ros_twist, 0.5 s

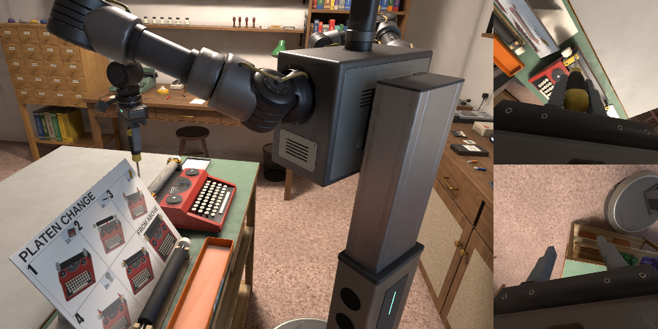R 482 -355 1045, 0 0 -100, -94 35 0, 70. L 485 401 1085, 0 0 -100, 100 -3 0, 29. Base. Camera -442 701 1472, 71 -55 -44, -61 -80 2

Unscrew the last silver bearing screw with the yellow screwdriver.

right_twist: {linear: {x: 0.000, y: 0.000, z: 0.000}, angular: {x: 0.00, y: 0.00, z: 0.00}}
right_gripper: {position: 0.070}
left_twist: {linear: {x: -0.001, y: 0.001, z: -0.018}, angular: {x: 0.00, y: 0.01, z: 0.22}}
left_gripper: {position: 0.000}
cmd_vel: {linear: {x: 0.000, y: 0.000}, angular: {z: 0.000}}
